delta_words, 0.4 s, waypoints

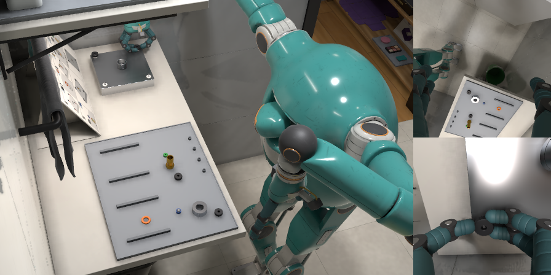R -161 1316 1619, 1 100 0, -94 1 -35, 13, tips 0 -16 129, 12 12 130, -12 15 130. L 222 1030 727, 1 100 0, -76 1 -65, 126, tips 0 75 145, 12 -74 147, -12 -74 147. Base. Camera 1350, 5 74 68, 100 -6 0

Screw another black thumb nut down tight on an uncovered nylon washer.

R up 7 away 1 tipaway 0 open 11t500494500i500508500m500505500 L right 0 B500500500
